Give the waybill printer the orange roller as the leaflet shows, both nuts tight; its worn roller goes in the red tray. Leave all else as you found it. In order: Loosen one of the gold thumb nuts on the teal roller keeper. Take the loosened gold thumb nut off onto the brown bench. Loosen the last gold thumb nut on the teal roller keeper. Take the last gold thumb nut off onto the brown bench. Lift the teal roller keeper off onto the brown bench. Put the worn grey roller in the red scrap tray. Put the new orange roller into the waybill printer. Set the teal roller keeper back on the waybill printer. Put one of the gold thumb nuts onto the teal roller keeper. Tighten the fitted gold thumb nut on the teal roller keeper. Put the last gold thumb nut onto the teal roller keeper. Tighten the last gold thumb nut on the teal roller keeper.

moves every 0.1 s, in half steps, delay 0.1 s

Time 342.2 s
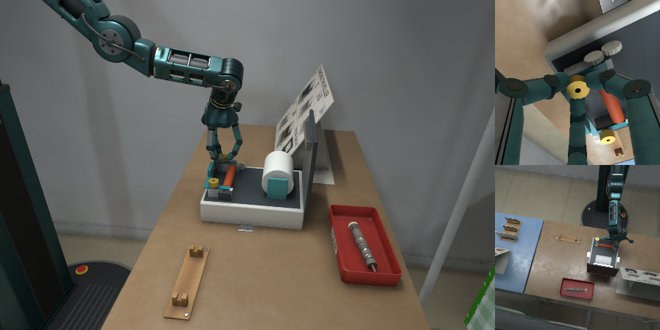C530 R485615466503599489529489405020t500482651i516509652m484509652e423539455

R502498500502620498500
R500498500502622498500i490494494m511493494
R500498500502618498500
R500498500502600496500
R502498500501576496500
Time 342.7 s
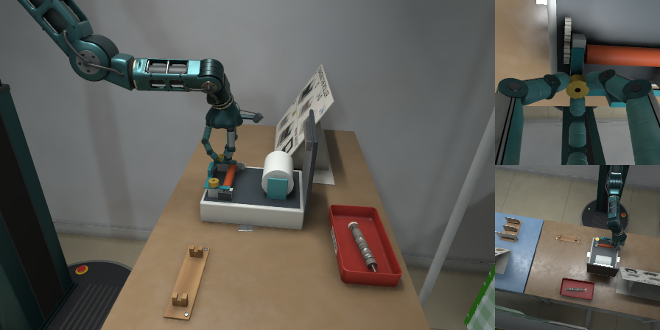C530 R485615466493600494432491427020t500481651i516509652m484509652e410549455

R502498500500542498500
hold
hold
hold
R500498500498496500500t500503499i495497498m505496498
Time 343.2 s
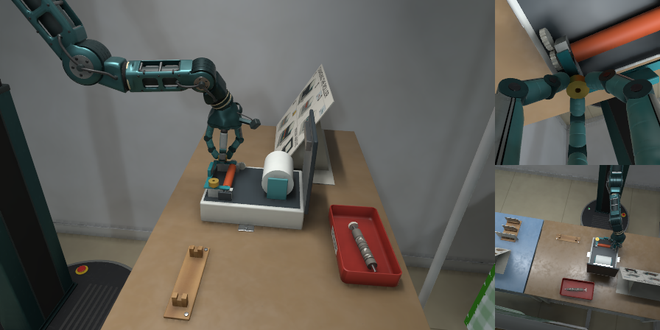C530 R485615466493600496416492447020t500482651i516509652m484509652e408550456

R500498500498488500500t500499500i499500500m501500500
R500498500500464500500i501500500m499500500
R500496500500438502500t500498500i501501500m499501500
R500498500500410502500i502501499m498501499
R498500500498392502500t500497500m498501500
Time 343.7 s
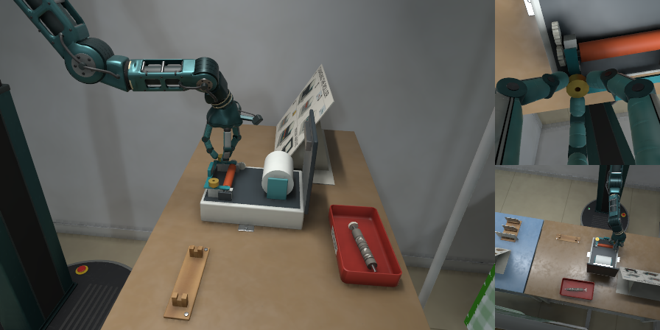C530 R485615466495600493436491424024t500479652i518510652m483510652e410548455

R498500502498384502500t500498500i502501500m498501500
R500500502498380502500
R500498502498380502500t500499500i502501500m497501500
R498498500496380499500i502501500
R498500500496380498500t500498500
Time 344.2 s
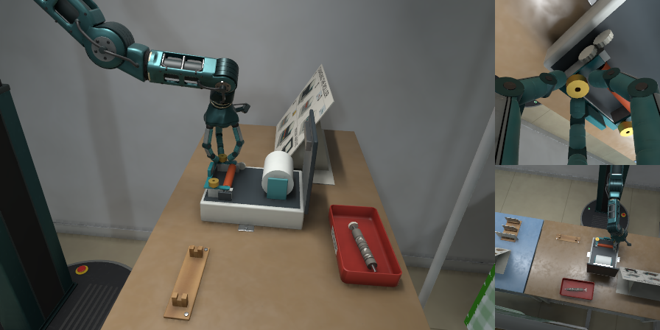C530 R485615467504599489533489406029t500477652i520512652m480511652e423539455

R498500500498382500500t500498501i501501501
R498498500498382500500
R500498500498382498500
R498500498500382500500
R498498500500380500500m499500500
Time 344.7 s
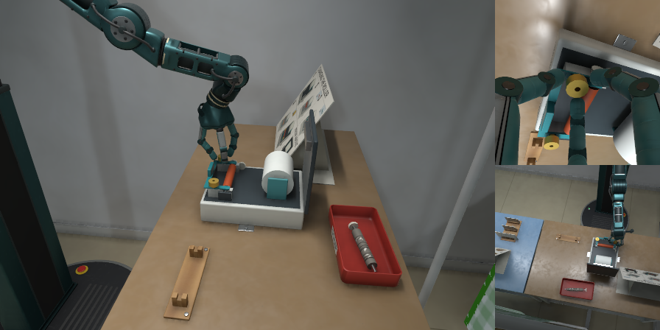C530 R485615466514599498597486482033t500475653i522513653m479512652e433530459

R500498500500382500500
R500502500498380502500
R502500498498380502500
R502500500498380502500
R500500500496382501500
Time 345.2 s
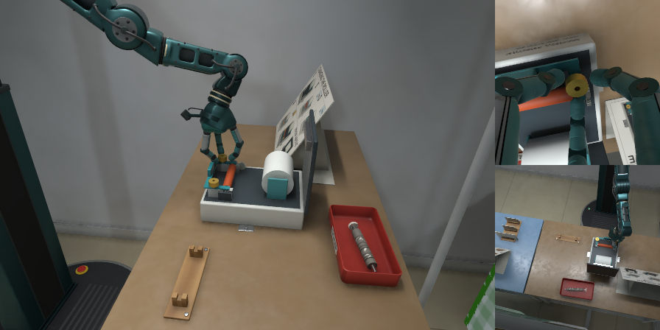C530 R485615466508599510564487576033t500475653i522512653m478513652e431531464

R502500500496382499500
R500500502496382499500
R500500502496380499500
R500500502496380498500
R500500500496382498500
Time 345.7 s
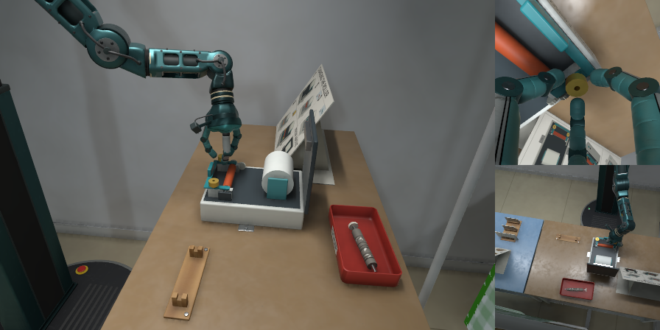C530 R485615466496599509465490593033t500475653i522512653m478513652e419542464

R498502500498382498500
R500502500500384498500
R500502500500402498500
R500502498500426498500
R500502498500458498500
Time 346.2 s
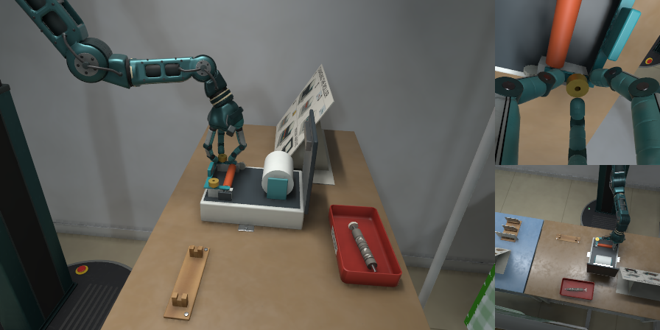C530 R485615467492600502404492525033t500475653i522512653m478513652e408549460

hold
hold
hold
Rt500505500i495497500m504498500
hold
Rt500505500i495497500
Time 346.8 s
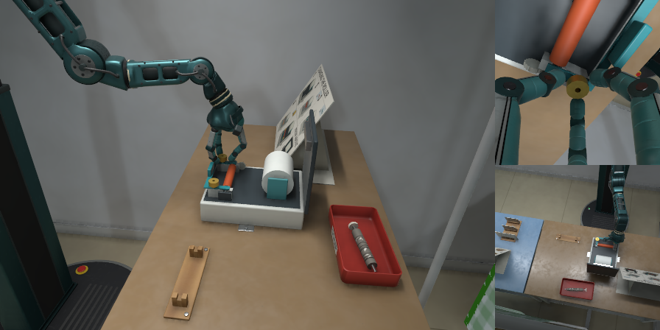C530 R485615466492600501401492514027t500478653i519511653m480511652e407550459

Rt500505500i496498500m504498500
Rm504498500
Rt500503498i495497497m504498498
Rt500506497i490494495m508495496
Rt500509495i487492492m512493493
R500500500500514500500i488493493m511494494
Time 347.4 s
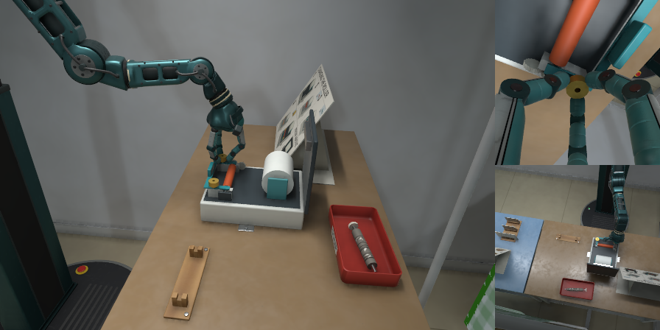C530 R485615466492600501401492514021t500481652i516509652m483510652e407550459

R500498500500538500500
R500498500500570502500i489494494
R500498500500598502500
R500498500500614502500
R498498500502620500500
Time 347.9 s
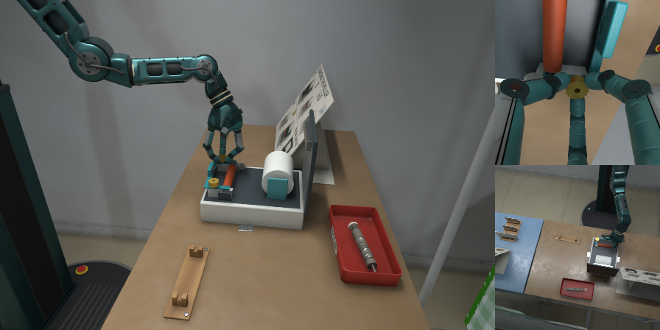C530 R485615466492600505417491555020t500482652i515509652m484509652e410548461

R498498500502622500500
R498498500502622502500
R500498500504620502500
R498498500504620501500
R498498502504620499500
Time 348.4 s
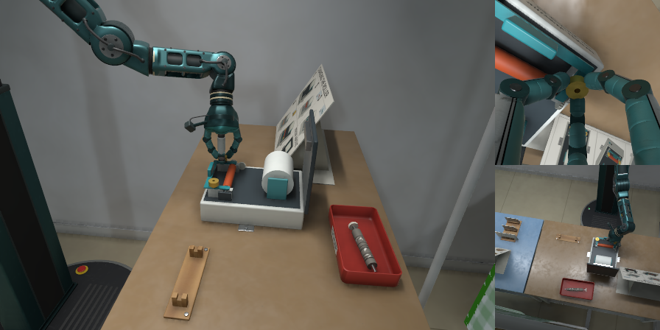C530 R485615466501599511507489599020t500482652i515509652m484510652e423539465

R498498502502622498500
R498498502502620498500
R500498502502620500500
R500498502502620500500
R500498502500620500500
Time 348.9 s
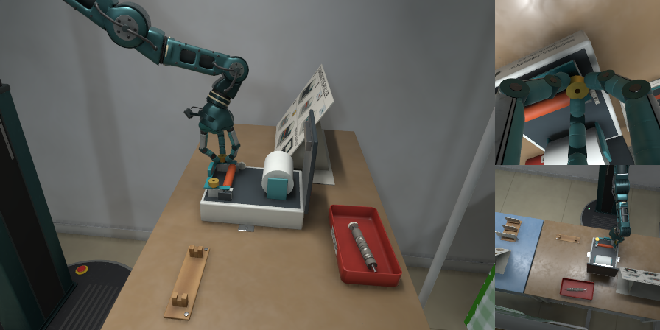C530 R485615466513599506590486542020t500482652i515509652m483510652e434528463

R500498502500622500500
R500498502502620500500
R500498500504620501500
R502498500504620502500
R502498500504622502500
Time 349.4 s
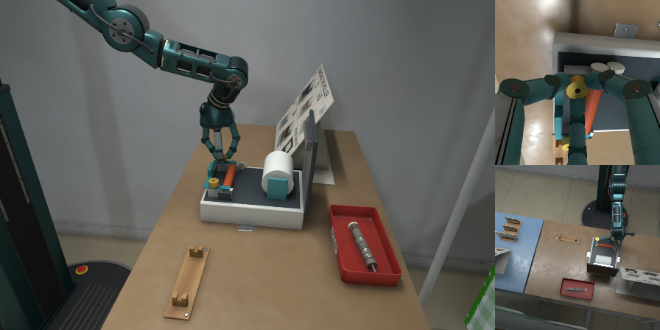C530 R485615467510599492580487442020t500482652i515509652m483510652e431532457

R502498500504620501500
R500498500504620499500
R500498500504622499500
R500498500502622498500
R498498500502620498500
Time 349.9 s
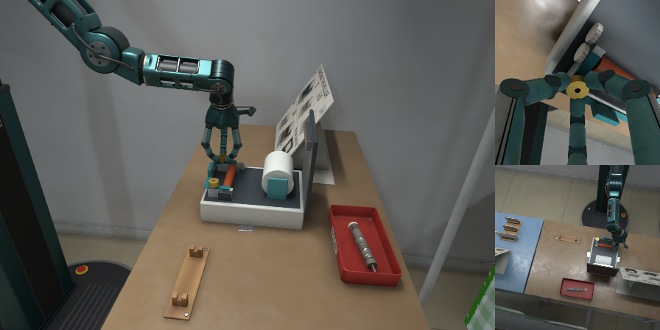C530 R485615466498600491487490401020t500482652i515509652m483510652e419543454

R498498500502608498500
R500498500500588498500
R500498502498560498500
R500498502498528498500
hold
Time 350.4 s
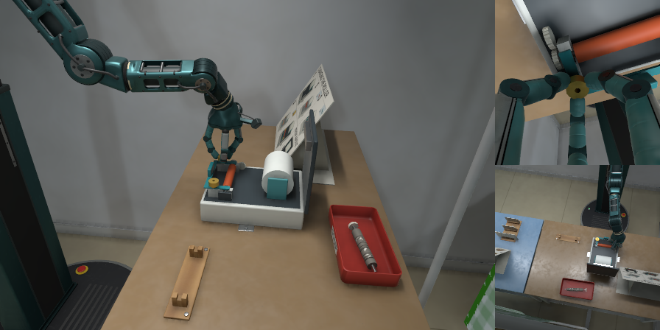C530 R485615466493600496416492446020t500482652i516509652m484509651e408550456

hold
R500498502498496500500t500506497i492494496m508495496
R500498502498488502500t500502499i497498499m503498499
R498496502498464502500t500499500i501500500m499500500
R498496502498436502500t500499500m499501500
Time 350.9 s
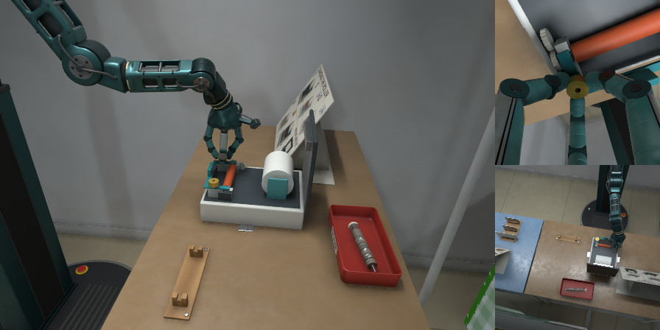C530 R485615466494600496417492445021t500482652i516509652m484510652e408550456

R498498500498408502500t500498500i501501499m498501500
R500500500498390502500t500498500i501500499m497502500
R500500500498382502500t500497500i502501499
R500498500498380502500
R498498500498382500500i502501500
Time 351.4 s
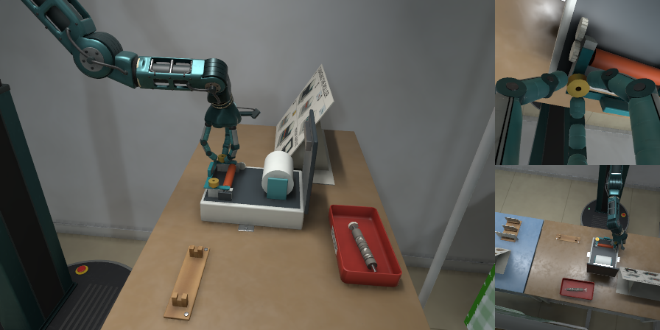C530 R485615467499599490492490401028t500478652i519511652m481511652e420542454

R498498500498382500500t500499500i502501500m499501500
R498500500496382499500t500499500
R500498500496380499500m498501501
R498500500498380498500i501500501
R500498500500380498500t500499501
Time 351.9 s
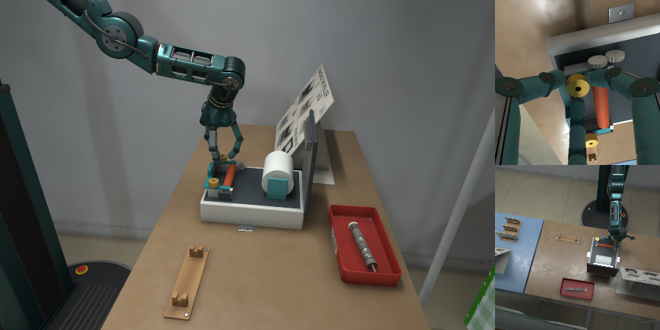C530 R485615466511599492582487444032t500476652i521512652m479512652e432531458

R498500500500382500500t500499500
R500498500500382500500
R500500498500380500500
R500500498498380500500
R500500500498380502500
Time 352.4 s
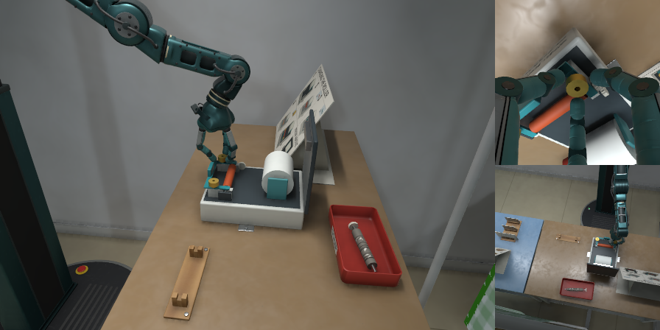C530 R485615466513599506593486533033t500475652i522513653m478512653e434528462

R502500500496382501500
R502500500496380501500
R500500500496380499500
R500500502496380499500
R500500502496382499500
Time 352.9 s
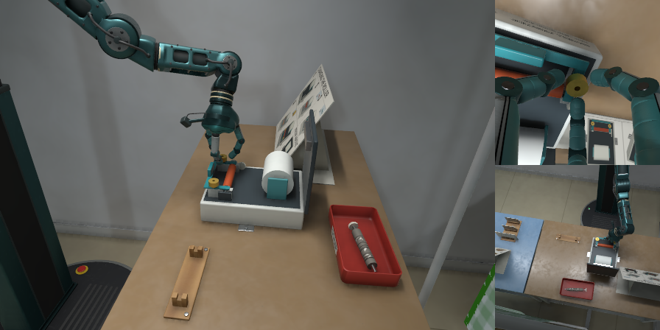C530 R485615466501599512507488599033t500475652i522513653m478512653e422540465

R500500502496382498500
R500500500498382498500
R498502500498380498500
R500502500499384496500
R500502500501402496500
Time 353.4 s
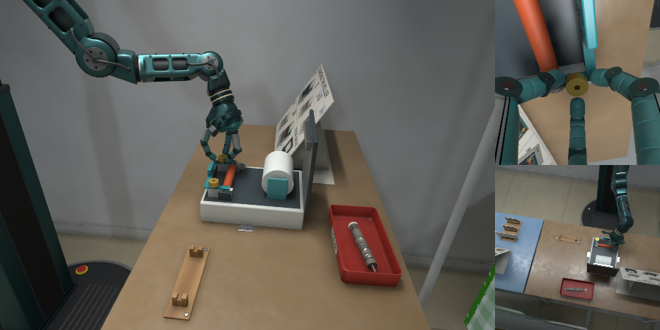C530 R485615467492600506423491563033t500475652i522513653m478512653e411547462

R500502498500426498500
R500502500500458500500
R500502500
R500500500
hold
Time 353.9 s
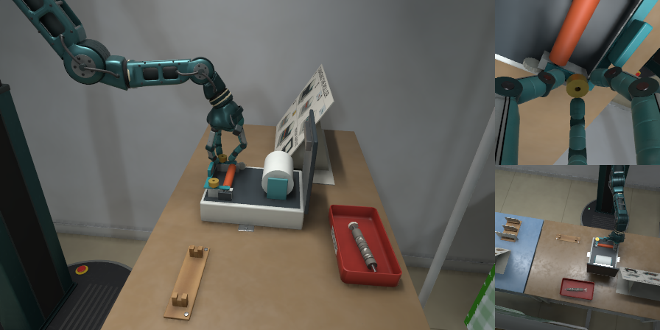C530 R485615466492600501401492514033t500475652i522513653m478512653e407550459

Rt500502501i497498500m503499500
Rt500508501i495497500m504497500
Rt500505500
Rt500506500i495497500m505497500
Rt500502500i496497500m505497500
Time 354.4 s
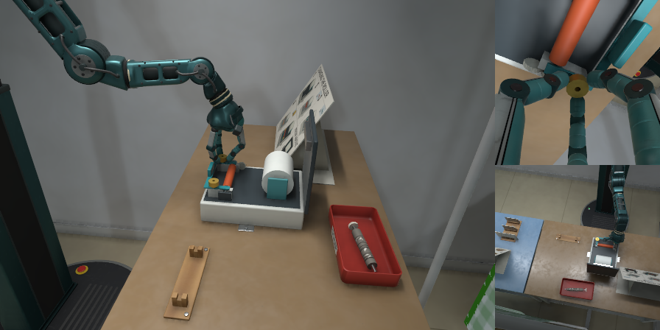C530 R485615466492600501401492514024t500480653i518510653m482510653e407550459

Rt500509496i491495495m509495495
Rt500516492i482489488m517490489
Rt500522488i475485482m524486483
R500500500500504500500i476486484m523487485
R500498500500526500500
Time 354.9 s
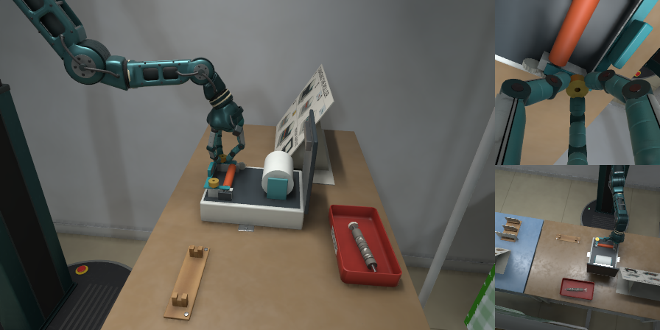C530 R485615466492600501401492514018t500482652i515509652m485509651e407550459

R500498500500552500500t500520489
R498498500500584502500
R498498500502608502500
R498498500502618502500
R498498500502622502500
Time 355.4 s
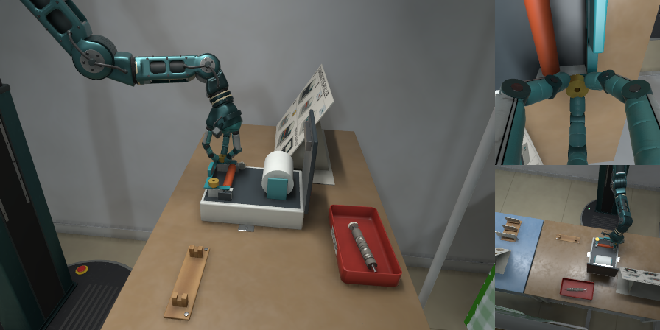C530 R485615466494600507430491571018t500482652i515509652m485509651e411548462

R498498500502622502500
R498498500502622502500
R498498500504620501500
R498498500504620501500
R498498500504620501500
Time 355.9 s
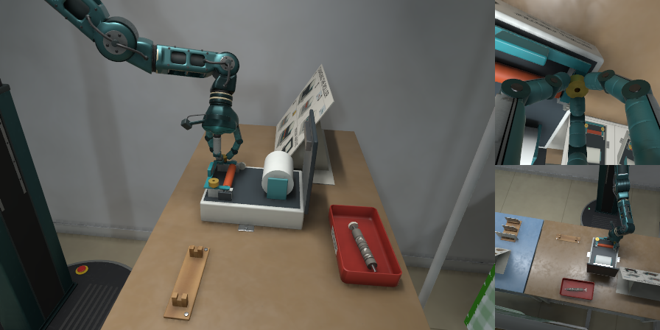C530 R485615466504599511528488595018t500482652i515509652m485509652e424538465

R498498502504620499500
R498498502502620498500
R498498502502622498500
R498498502502622500500
R498498502502620500500
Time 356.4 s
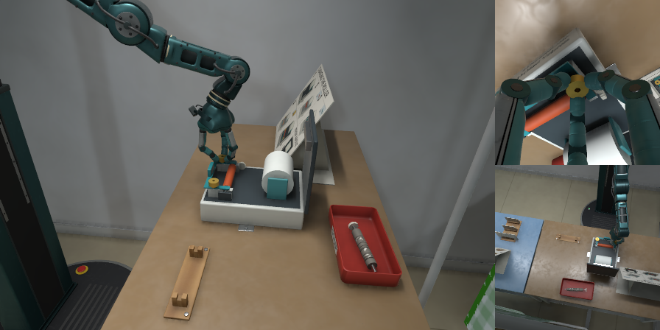C530 R485615466514599503597486521018t500482652i515509652m485509652e434528462

R500498502502620502500
R500498502502620502500
R500498502502620500500
R502498502502622500500
R502498502504622501500
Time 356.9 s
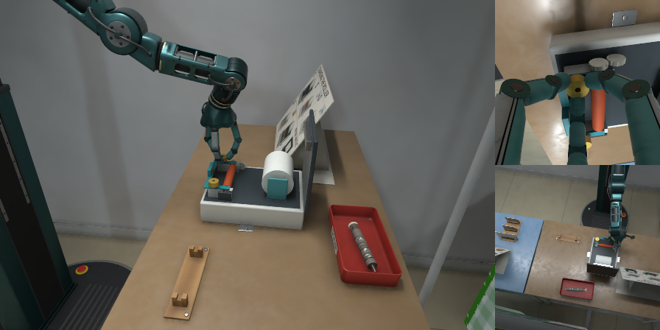C530 R485615466507599491566488426018t500483652i515509652m485509652e431532457

R502498500504622499500
R502498500504620499500
R502498498502622496500
R502498496502624496500
R503498494501620496500
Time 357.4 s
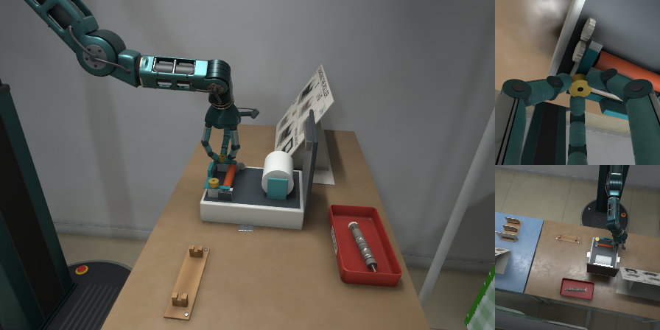C530 R485615467495600493458491410018t500484651i517510652m485509652e415546454

R499498496500602498500
R500498498499578496500
R501500496498544498500
R501500496498518498500i475484483m520489487
hold
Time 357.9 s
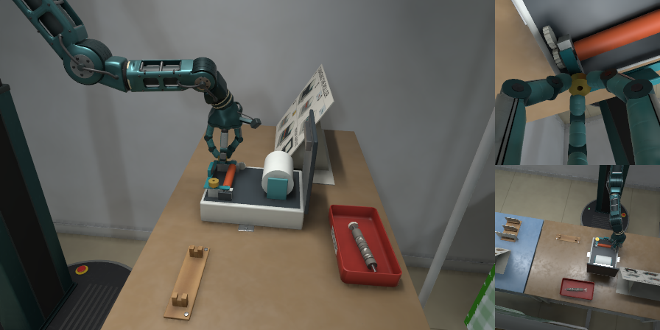C530 R485615467493600497416492446018t500484651i518510653m486508651e409549456

hold
R499500496498498500500t500513493i480487488m515492491
R499500496498492500500t500505498i493495497m505497497
R499498496498468500500t500499500i501500500m499500500
R499498496498440500500t500499500m499501500
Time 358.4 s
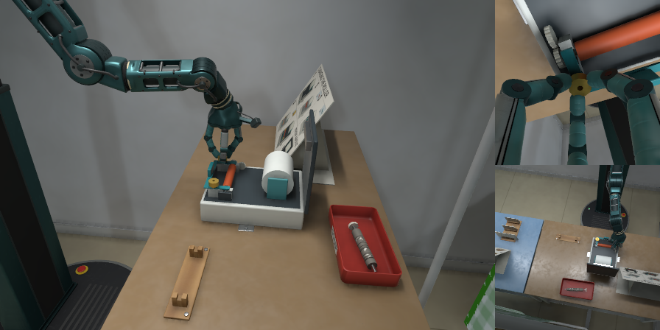C530 R485615467493600496419493442019t500484652i518511653m486508651e409549456

R499498496498410500500t500498500i501501500m499501500
R501498496498392502500i502501500m498501500
R502498498498382502500t500496500i504502500m496502500
R500500500498380500500t500495500i503501500m495503501
R498500500496380499500t500495500
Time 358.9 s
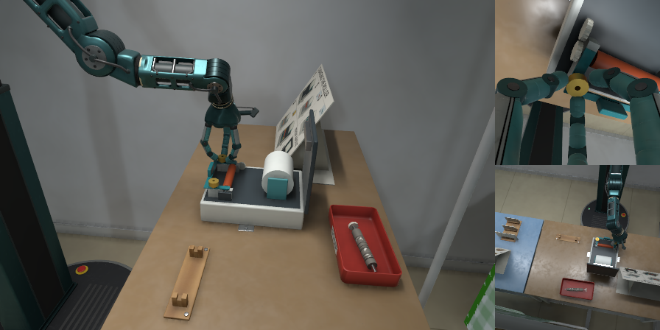C530 R485615466500599490502490401029t500478652i522513653m481511652e420542454

R498498500496380499500t500497500
R500498500496382498500
R500498500498382498500
R498498500498380500500
R500498500498380500500
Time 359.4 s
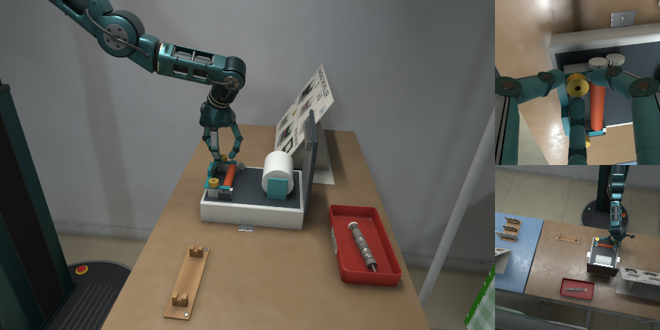C530 R485615466512599494587487453033t500475652i522513653m479512652e432531458

R498500500500382500500
R498500500500380500500
R500498500500382500500
R500498500500382500500
R502500500498380500500
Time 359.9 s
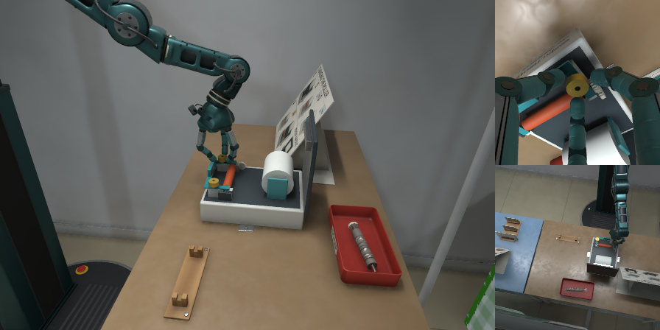C530 R485615466512599507590486542033t500475652i522513653m479512652e434528462

R502500500496380501500
R500500500496382501500
R500500500496382501500
R500502500496380499500
R502500500496382498500
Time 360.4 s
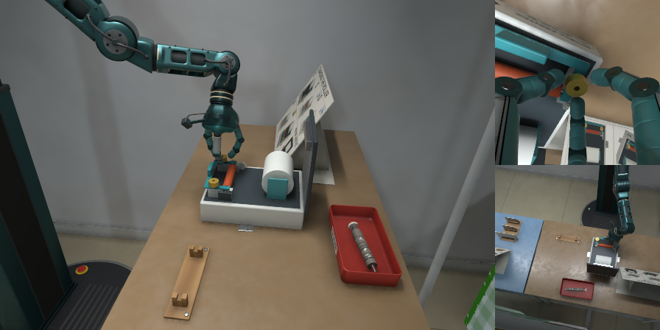C530 R485615466499599511497489599033t500475652i522513653m479512652e422540465

R500500502496380498500
R500500502496382498500
R498502502498382498500
R498502500500384498500
R500502500501402496500
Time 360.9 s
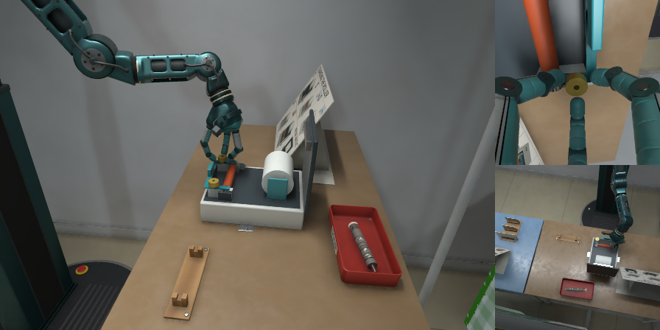C530 R485615467492600505417491555033t500475652i522513653m479512652e411547462

R502502498501426496500
R500502498500458498500
hold
hold
hold
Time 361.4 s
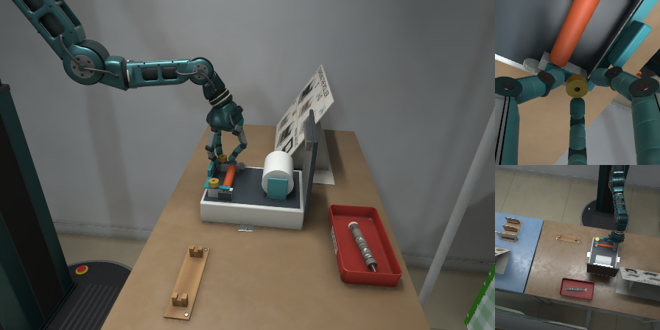C530 R485615466493600501401493514033t500475652i522513653m479512652e407550459

Rt500502500i496498499m502499500
Rt500508500i495497499m504498500
Rt500509500
Rt500504500i496497500m504498500
Rt500499500i496498500m504498500
Ri496498500m501499500
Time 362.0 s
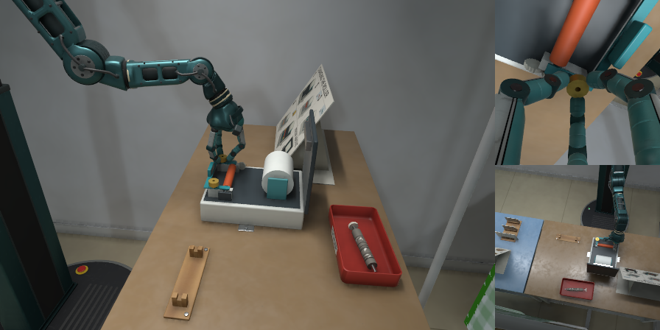C530 R485615466493600501401493514023t500480653i517510653m483510653e407550459

Rt500509497i492495496m509495496
Rt500517492i483490489m518490489
R500500500500504500500t500517493i483490489m518489489
R500500500500526502500t500516492i483490489m518489489
R498498500502552502500t500514493i484491490m517490490
